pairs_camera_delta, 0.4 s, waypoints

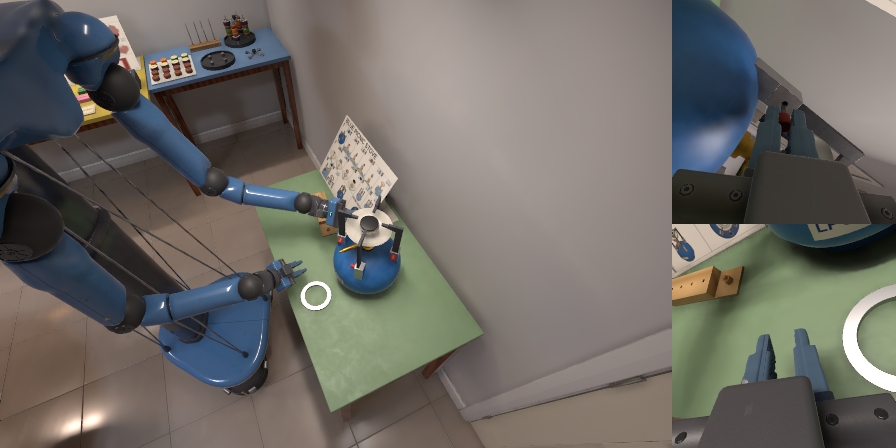R -128 156 1107, 58 -15 80, 50 85 -20, 21. L 90 -13 1079, 92 28 -26, 16 -89 -43, 11. Base. Camera 1046, -4 -59 -80

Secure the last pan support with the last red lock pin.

R: position x=+0 y=+0 z=+0 | L: position x=+11 y=+3 z=-3 rotation rx=-0.3 ry=+0.8 rz=+0.1 grip=-11 | base forward=+0 left=+0 turn_left=+0.0
